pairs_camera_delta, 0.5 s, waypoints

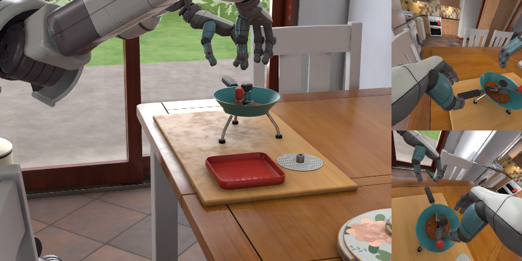R 149 -185 1692, 0 95 32, 58 -26 77, 64, tips 22 17 153, 33 101 155, 9 101 154. L 87 -210 1919, 13 95 -30, -97 7 -22, 53, tips 21 -21 153, 30 -94 155, 6 -94 154. Camera 1406, 1 -94 -34

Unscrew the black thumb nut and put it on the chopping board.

R: position x=-10 y=-1 z=+18 rotation rx=+1.0 ry=-0.8 rz=-0.2 grip=+2 thumb thumb_x=+0 thumb_y=-2 thumb_z=+0 index index_x=+0 index_y=+0 index_z=+0 middle middle_x=+0 middle_y=+0 middle_z=+0 | L: position x=+0 y=+0 z=+0 rotation rx=+0.0 ry=+0.0 rz=-0.1 grip=-3 thumb thumb_x=+0 thumb_y=-2 thumb_z=+0 index index_x=+0 index_y=+1 index_z=+0 middle middle_x=+0 middle_y=+1 middle_z=+0
